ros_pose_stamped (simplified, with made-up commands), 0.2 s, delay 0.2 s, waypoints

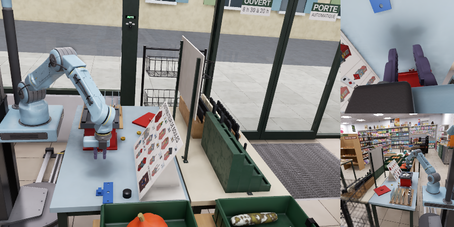R 427 -490 913, 0 0 -100, -100 2 0, 24. Base. Camera 433 -1578 1625, 22 88 -42, 98 -20 9
pose: {position: {x: 0.4272, y: -0.4900, z: 0.9130}, orientation: {x: 0.699, y: -0.715, z: -0.002, w: 0.000}}
gripper: {position: 0.0243}
base: {forward: 0.0000, left: 0.0000, turn_left: 0.000}

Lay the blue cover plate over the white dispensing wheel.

pose: {position: {x: 0.4244, y: -0.5905, z: 0.8516}, orientation: {x: 0.695, y: -0.719, z: 0.004, w: 0.001}}
